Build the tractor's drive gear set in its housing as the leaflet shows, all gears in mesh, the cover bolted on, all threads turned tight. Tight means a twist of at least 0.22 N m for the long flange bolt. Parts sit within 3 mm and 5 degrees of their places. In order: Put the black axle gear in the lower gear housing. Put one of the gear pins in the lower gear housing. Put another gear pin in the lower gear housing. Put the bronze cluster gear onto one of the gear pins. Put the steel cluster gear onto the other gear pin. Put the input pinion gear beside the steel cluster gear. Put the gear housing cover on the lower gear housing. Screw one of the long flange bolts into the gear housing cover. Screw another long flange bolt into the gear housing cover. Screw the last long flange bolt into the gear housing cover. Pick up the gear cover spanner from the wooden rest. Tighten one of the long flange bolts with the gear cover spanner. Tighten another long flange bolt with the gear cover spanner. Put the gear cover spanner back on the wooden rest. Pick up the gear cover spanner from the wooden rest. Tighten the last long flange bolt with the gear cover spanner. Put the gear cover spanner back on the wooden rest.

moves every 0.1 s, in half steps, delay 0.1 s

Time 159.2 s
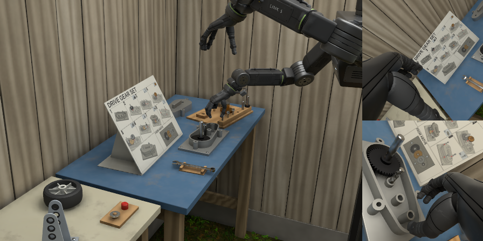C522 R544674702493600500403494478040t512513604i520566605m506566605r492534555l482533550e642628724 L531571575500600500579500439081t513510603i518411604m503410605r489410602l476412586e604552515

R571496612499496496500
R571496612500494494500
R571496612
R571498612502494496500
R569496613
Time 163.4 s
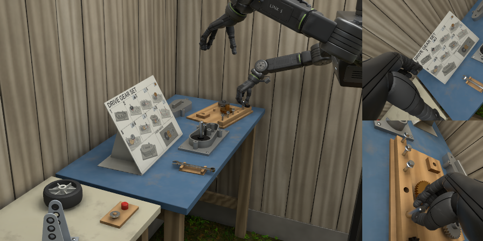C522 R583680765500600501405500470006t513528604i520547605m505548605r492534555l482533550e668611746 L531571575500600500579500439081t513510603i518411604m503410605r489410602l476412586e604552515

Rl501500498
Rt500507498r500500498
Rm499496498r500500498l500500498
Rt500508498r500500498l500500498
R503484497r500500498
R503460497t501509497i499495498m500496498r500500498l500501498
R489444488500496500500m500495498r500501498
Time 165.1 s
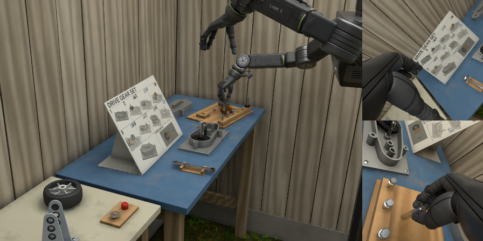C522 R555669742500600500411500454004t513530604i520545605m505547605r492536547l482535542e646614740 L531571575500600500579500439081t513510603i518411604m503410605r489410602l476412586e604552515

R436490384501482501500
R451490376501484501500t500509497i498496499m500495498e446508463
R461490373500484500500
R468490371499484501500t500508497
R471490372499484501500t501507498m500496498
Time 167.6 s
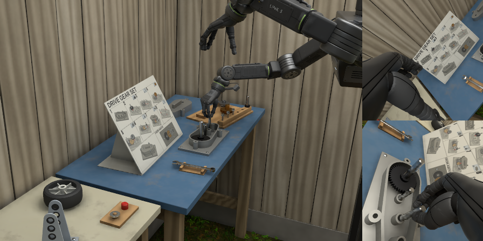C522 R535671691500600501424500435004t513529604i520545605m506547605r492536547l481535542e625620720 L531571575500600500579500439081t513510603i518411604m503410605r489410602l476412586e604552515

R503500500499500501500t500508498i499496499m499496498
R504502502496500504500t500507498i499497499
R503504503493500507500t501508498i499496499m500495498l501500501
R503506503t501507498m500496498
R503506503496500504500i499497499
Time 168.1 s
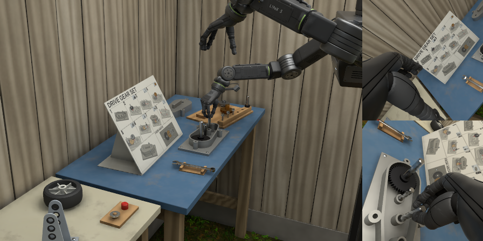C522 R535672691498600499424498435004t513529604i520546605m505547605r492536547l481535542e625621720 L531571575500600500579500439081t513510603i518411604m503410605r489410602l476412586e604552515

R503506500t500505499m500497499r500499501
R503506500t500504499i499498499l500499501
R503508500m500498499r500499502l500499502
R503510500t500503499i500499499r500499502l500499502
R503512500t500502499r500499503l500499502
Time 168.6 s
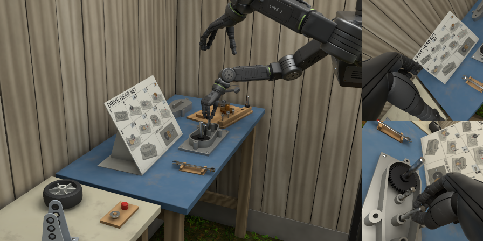C522 R535673692496600497424495436005t513529605i520546605m506547605r492536548l482534544e626621720 L531571575500600500579500439081t513510603i518411604m503410605r489410602l476412586e604552515

R503516500m500498499l500499502
R503518500t500506498i499497499m500497498
R503518500t501511497i499495499m499495498r500500499l501501500
R503520500t501512496m499494497r500500498l501501498
R503520500i499494498
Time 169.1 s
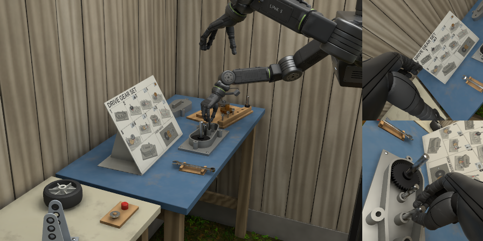C522 R535677692496600497424496436005t513529604i520546605m505547605r492535551l482533546e626622719 L531571575500600500579500439081t513510603i518411604m503410605r489410602l476412586e604552515

R503516500r500500498
R501512501t500509497r500501498l500500498
Ri498495498
R501502501
Rt501510496r499501499l500501499
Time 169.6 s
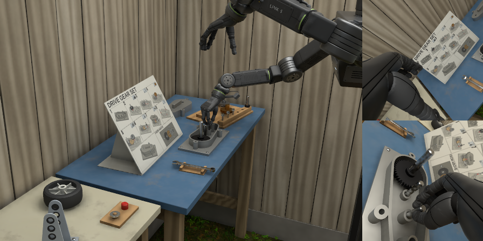C522 R535680691496600497424496435003t513530604i521545605m505546605r492535548l482534543e625623717 L531571575500600500579500439081t513510603i518411604m503410605r489410602l476412586e604552515

Rt500507498i499497499m500496498
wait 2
Rt500504499i499498499m500498499
Rt500501500i500499500m499500500
R503498500t500499500i500501500m500501500
R503496500t500499500i500502500m500502500
Rt500498500i500503500m500503500
R501492501t500497500i500503500m500503500
R503484503t500491500i500511500m500509500r500498502l500499503
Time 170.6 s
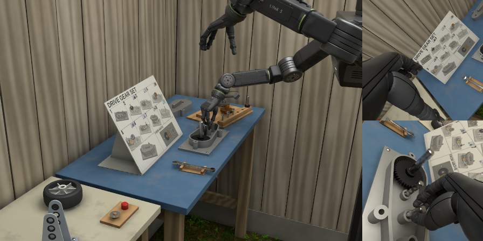C522 R535680691496600497424496436008t512527604i520547605m504549605r491536547l482535543e625623717 L531571575500600500579500439081t513510603i518411604m503410605r489410602l476412586e604552515

R504474502t500493500m501509500r500499503
R504468502t500496500r500498506l500498505
R503466500l500500503
R503474500r500500503l500500502
Rr500500502l501500501
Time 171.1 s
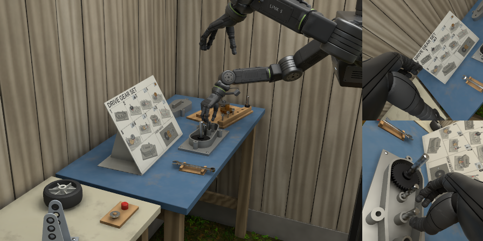C522 R535676692496600498424496436025t512520604i520558605m505558605r491534553l481533547e626622719 L531571575500600500579500439081t513510603i518411604m503410605r489410602l476412586e604552515

Rl500500501
Rr500500502l500500501
Rl500500501
Rl501499502
R503498506500502500500t500497500i500503500m500503500l501500501
R502500526500508500500t500491500i500509500m500508500l501500501
R501502554500516500500t500488500i500512500m500512500
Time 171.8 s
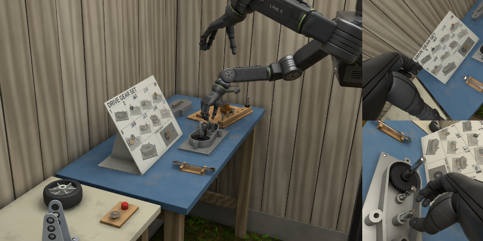C522 R535674692496600497424496436026t512520604i520559605m505559605r491534556l482533550e626622720 L531571575500600500579500439081t513510603i518411604m503410605r489410602l476412586e604552515

R503504585500524500500
R502504608501530499500
R503504623500534497500
R504506630500538497500
R506506633501538499500
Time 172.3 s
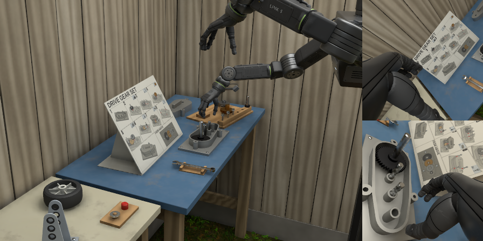C522 R535675707497600498415496448050t512508604i520571605m505571605r491534556l482533550e628620724 L531571575500600500579500439081t513510603i518411604m503410605r489410602l476412586e604552515

R512506633501540499500
R525506630501540499500
R543506626501540499500
R564506618501540499500e555492544
R578506610501538499500e570492549
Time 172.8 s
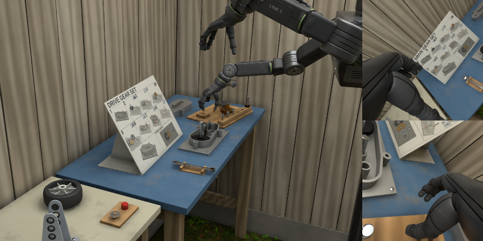C522 R538676733498600499404498473050t512508604i520571605m505571605r491534556l482533550e632618730 L531571575500600500579500439081t513510603i518411604m503410605r489410602l476412586e604552515

R587506605501538499500
R590506600501538499500
R582504591501536499500
R573504579500530497500
R560504564500520497500
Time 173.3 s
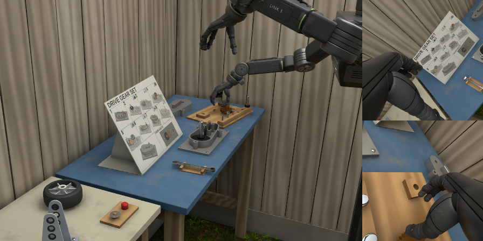C522 R552678753499600500400499497050t512508604i520571605m505571605r491534556l482533550e648616739 L532571575500600500579500439081t513510603i518411604m503410605r489410602l476412586e604552515

R548504548
R531500531500506500500
R518500516
hold
hold
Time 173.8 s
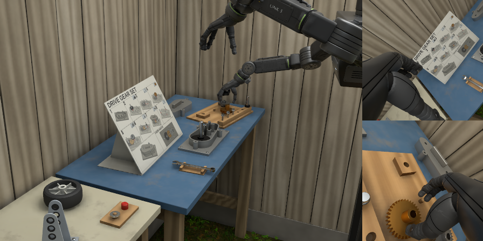C522 R562678764500600500400500508050t512508604i520571605m505571605r491534556l482533550e654615742 L531571575500600500579500439081t513510603i518411604m503410605r489410602l476412586e604552515

hold
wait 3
R502498496
hold
hold
hold
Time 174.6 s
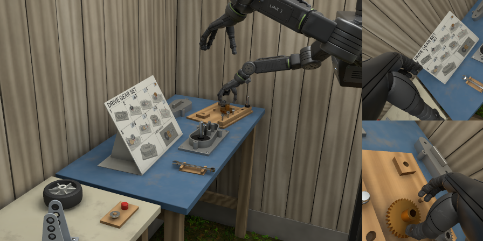C522 R563678764500600500400500509050t512508604i520571605m505571605r491534556l482533550e654615742 L531571575500600500579500439081t513510603i518411604m503410605r489410602l476412586e604552515

hold
R503506500t500507500i500495500m500495500
R503514500500498500500t500513500i500489500m500489500
R503522500t500513500i500488500m500488500
R501524499t500511500i500488500m500488500
R501524499t500510500i500491500m500489500
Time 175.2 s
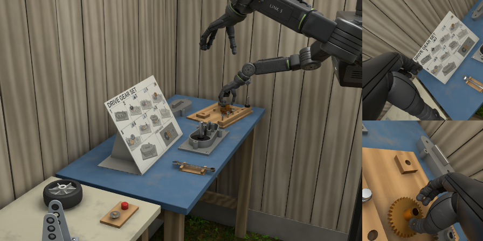C522 R563681764500600500400500508027t512520604i520560606m505560605r491534556l482533550e654615741 L531571575500600500579500439081t513510603i518411604m503410605r489410602l476412586e604552515

R501522499t501504499i499497499m500498499l500500499
R501518499t501511497i499494498m500496498r500500498l500500498
R501514499t502518493i498492497m500494496
R501510501t502518493i499491497m500492497r500500497l501500498
Rt502518494m499492498l501500498
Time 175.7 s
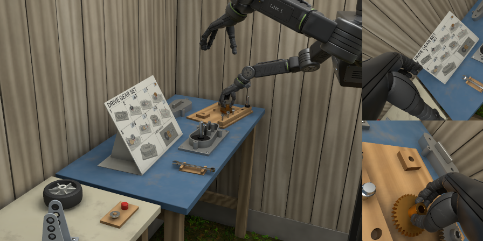C522 R563684764500600500400500508015t513526604i520553605m505554604r491534554l482533548e652617740 L532571575500600500579500439081t513510603i518411604m503410605r489410602l476412586e604552515

R500506500r500500498
Rt501518494i499492498r500500498l500500498
Rm500494498r500500498l500500498
hold
Rr500500498l500500498
hold
R503500500
R501478499r500501498l500501499
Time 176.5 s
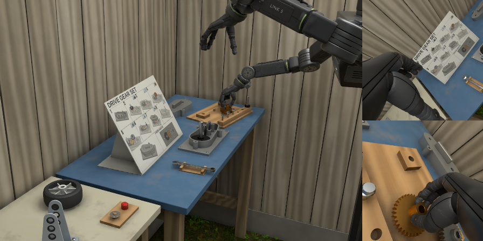C522 R563685764500600500400500508014t513525604i520552604m505552604r492534550l482533544e652617739 L532571575500600500579500439081t513510603i518411604m503410605r489410602l476412586e604552515

R497456494
R477444469500498500500
R454442442501496501500
R435450416t502517494i498491497m500492496r500501499l500501499
R426460402500496500500
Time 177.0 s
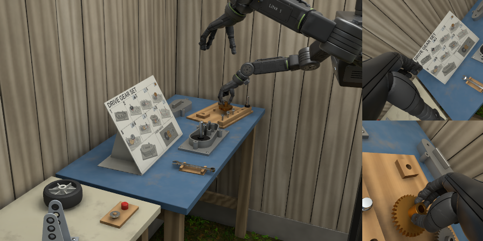C522 R559678760500600500400500507014t512526604i520553605m505554605r492535548l482534543e652616741 L531571575500600500579500439081t513510603i518411604m503410605r489410602l476412586e604552515

R419466398500494500500
R418470396
R419470395500494503500
R422470392500494503500
R431470387500494503500
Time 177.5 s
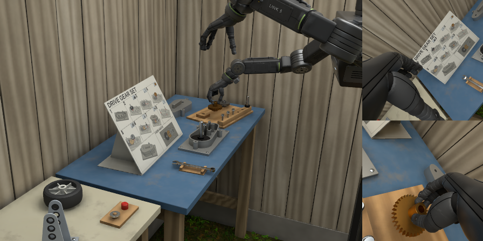C522 R545673743500600500400500504014t512526604i520553605m505554605r492535547l482535542e641618734 L531571575500600500579500439081t513510603i518411604m503410605r489410602l476412586e604552515

R444470380500494500500
R461470375500494500500
R474470372
R488472369501494501500
R494472370
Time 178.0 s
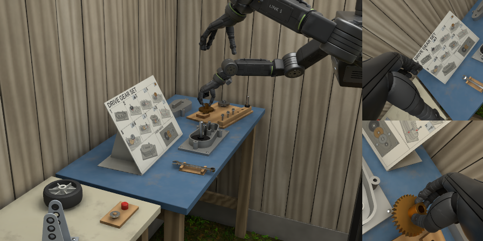C522 R532667718500600500400500500014t512526604i520553605m505554605r492535547l482535542e631620725 L531571575500600500579500439081t513510603i518411604m503410605r489410602l476412586e604552515

R498472368499494501500e475512458
R496474370499494501500e471510454
R498480377e469510452
R498490392
R500504418500498500500
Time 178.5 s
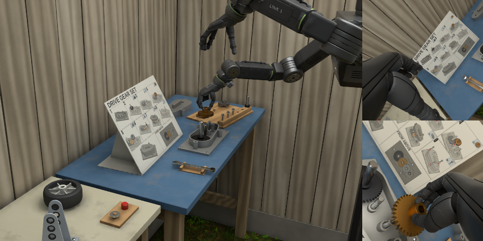C522 R531663692499600500400499496014t512526604i520553605m505554605r492535547l482535542e626624717 L531571575500600500579500439081t513510603i518411604m503410605r489410602l476412586e604552515

R501516445
R503516470i498490496m500492497r500501500
hold
hold
hold
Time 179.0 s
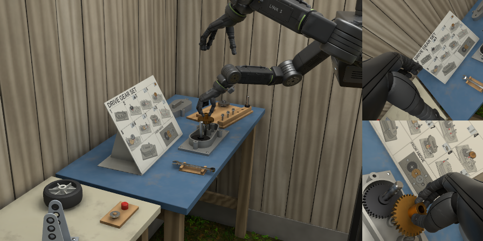C522 R530665680500600500400500495014t512526604i520553605m505554605r492536547l482535542e624626711 L531571575500600500579500439081t513510603i518411604m503410605r489410602l476412586e604552515

hold
R503496500
hold
R503498500
R504500502500500503500
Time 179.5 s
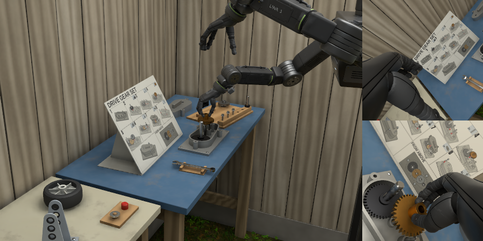C522 R530666680499600500400500495014t512526604i520553605m505554605r492536547l482535542e624626711 L531571575500600500579500439081t513510603i518411604m503410605r489410602l476412586e604552515

R507502502
R506502503500500503500
R504504502
R504506502
R503512500
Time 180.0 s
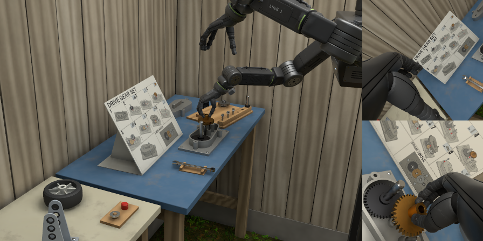C522 R531667680498600500400498495014t512526604i520553605m505554605r492536547l482535542e624626711 L531571575500600500579500439081t513510603i518411604m503410605r489410602l476412586e604552515

R503520500
R503528500
R504532502
R504534502
R504534502
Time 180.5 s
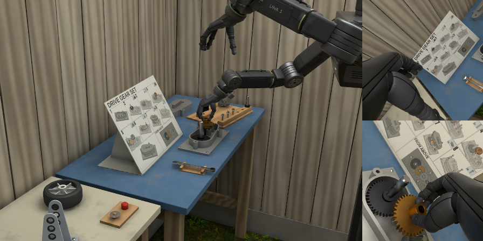C522 R531671680498600500400498495014t512526604i520553605m505554605r492536547l482535542e625627710 L531571575500600500579500439081t513510603i518411604m503410605r489410602l476412586e604552515

R503528500500496503500
R501520501501492501500
R501510501500482500500
R503504503500470500500
R503500503499462501500
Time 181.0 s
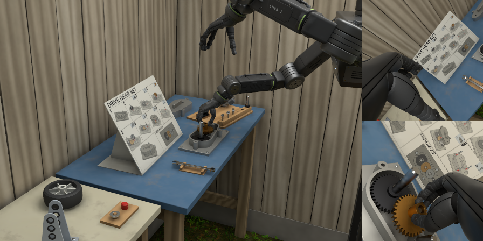C522 R531677680498600501400498491014t512526604i520553605m505554605r492536547l482535542e625628709 L531571575500600500579500439081t513510603i518411604m503410605r489410602l476412586e604552515

R503500503499456501500
R503500503500454500500
R504500502500452500500
R503500500500456500500
R503502503499464501500
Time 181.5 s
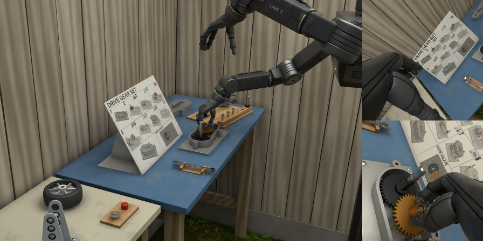C522 R531678680498600500406498466014t512526604i520553605m505554605r492536547l482535542e623624713 L531571575500600500579500439081t513510603i518411604m503410605r489410602l476412586e604552515

R501502501499476501500
R504506502t502516495
R503504500500494500500
R503502500
hold
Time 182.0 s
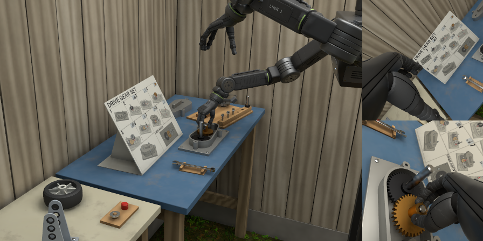C522 R531680680498600499415498448015t512525604i520552605m505553605r492536547l482535542e622623713 L531571575500600500579500439081t513510603i518411604m503410605r489410602l476412586e604552515

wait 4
Rt501509498i499495499m500496499
Rt500500501i500499500m500499500
Rt500499500i500501500m500501500
R504496502t500499500i500502500m500502500
R504494502t500499499m500502499
R504492502t500498500i500503500m500502500
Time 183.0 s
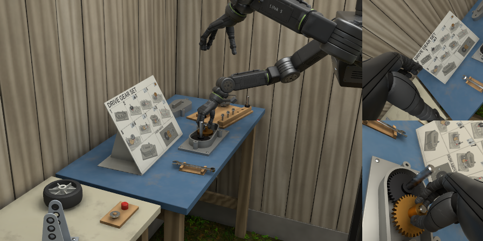C522 R531680680498600499415498448018t512523605i520554605m505555605r492536547l482535542e621622713 L531571575500600500579500439081t513510603i518411604m503410605r489410602l476412586e604552515

R501486501t500492500i500508500m500508500r500498502l500499503
R501478501t501492500r500498503l500499502
R501472501i500506500m500505500r500498506l501498505
R504468502l500499502
R504476502l501498503
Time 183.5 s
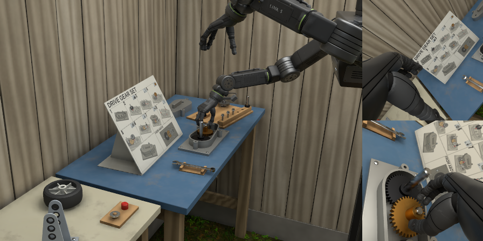C522 R531677680498600499415498448034t512516604i520562605m505563605r492534550l482534545e621622714 L531571575500600500579500439081t513510603i518411604m503410605r489410602l476412586e604552515

Rr500500502l501499502
Rr500500502
Rl500500501
Rl500500501
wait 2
Rl500501501
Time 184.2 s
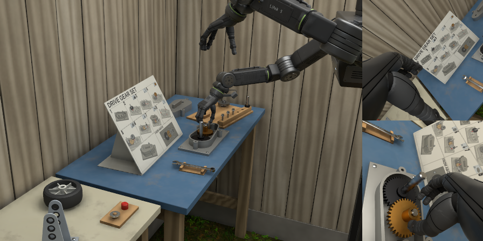C522 R531674680498600499415498448036t513515604i520563605m505563605r492534555l482533550e622621715 L531571575500600500579500439081t513510603i518411604m503410605r489410602l476412586e604552515

hold
R503498503
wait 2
R520484498
R540470493
R563454488
R574444486e546498550
R578442485
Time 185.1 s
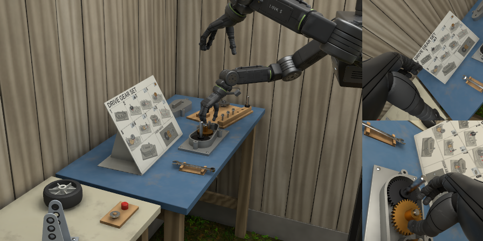C522 R535671680497600500415498448036t513515604i520563605m505563605r492534555l482533550e625622719 L531571575500600500579500439081t513510603i518411604m503410605r489410602l476412586e604552515

R574446486
R564454487
R551464491
R533476494
hold
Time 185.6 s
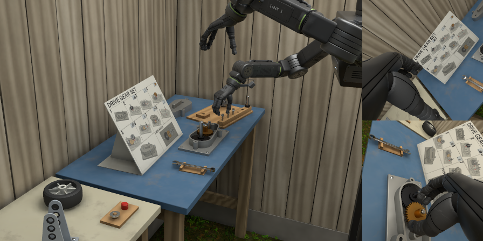C522 R547661677497600500415497448036t513515604i520563605m505563605r492534555l482533550e634621727 L532571575500600500579500439081t513510603i518411604m503410605r489410602l476412586e604552515

hold
hold
R503498500
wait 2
B505501500
B514502500
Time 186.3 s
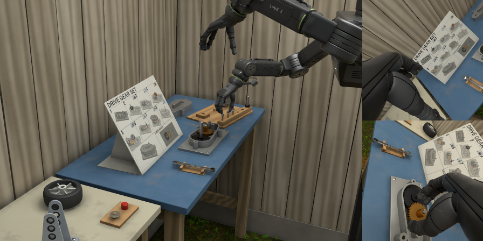C522 R550659676498600499415498448036t513515604i520563605m505563605r492534555l482533550e635621728 L531571575500600500579500439081t513510603i518411604m503410605r489410602l476412586e604552515

B524503500
B533503500
B541504500
B546505500
B549506500
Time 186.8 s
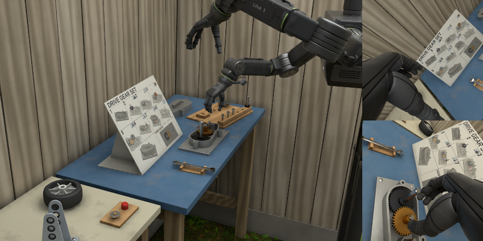C522 R536659678498600499415498448036t513515604i520563605m505563605r492534555l482533550e620621729 L518571576500600500579500439081t513510603i518411604m503410605r489410602l476412586e590551517

B551506500
B551506500
B549505500
B544505499
B538504499
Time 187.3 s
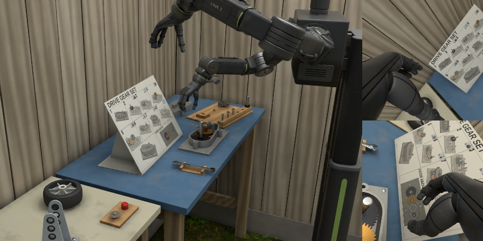C522 R509659680498600499415498448036t513515604i520563605m505563605r492534555l482533550e593621732 L490572579500600500579500439081t513510603i518411604m503410605r489410602l476412586e563552519

B530503500
R508496500 B520502501
B510502500
hold
hold
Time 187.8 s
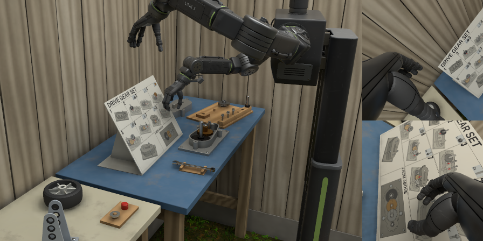C522 R494659682498600499415498448036t513515604i520563605m505563605r492534555l482533550e580621734 L475572580500600500579500439081t513510603i518411604m503410605r489410602l476412586e549552521

hold
hold
hold
hold
hold
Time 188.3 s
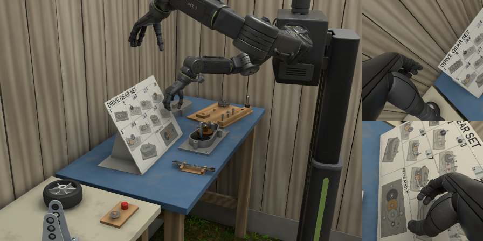C522 R495659682498600499415498448036t513515604i520563605m505563605r492534555l482533550e579621733 L476571580500600500579500439081t513510603i518411604m503410605r489410602l476412586e549551521

hold
R519502523500504500500t500496500i500504500m500504500
R531508548500508500500t500495500i500505500m500505500
R547516577500514500500
R559518596500516500500
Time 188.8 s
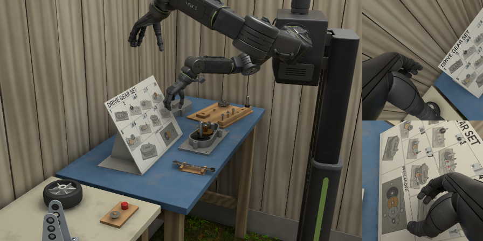C522 R497660685498600500414498449041t513512604i520566605m505566605r492534555l482533550e582621735 L476571580500600500579500439081t513510603i518411604m503410605r489410602l476412586e549552521

R568522609499518499500
R572522613500520500500
R574522614500520500500
R572522616501520499500
R574524617500520497500
